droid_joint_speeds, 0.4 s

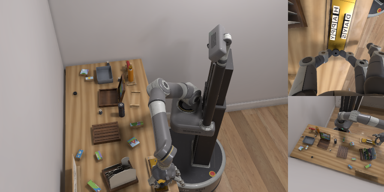R joints -46 49 65 70 -76 104 -132, 176 630 63, 0 -1 -100, -92 -40 0, 20, tips 0 -24 176, 30 100 173, 0 20 178, -30 101 173. Torso joints 515. Base. Camera 175 1389 1433, 9 -70 -71, -99 -14 1

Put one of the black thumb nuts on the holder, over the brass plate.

[0.00, 0.02, 0.00, 0.02, 0.00, -0.03, 0.02, 0.96, 0.000, 0.000, 0.000, 0.000, 0.000, 0.000, 0.000, 0.000, 0.000, 0.000, 0.000, 0.000, 0.000, 0.000, 0.000, 0.000]
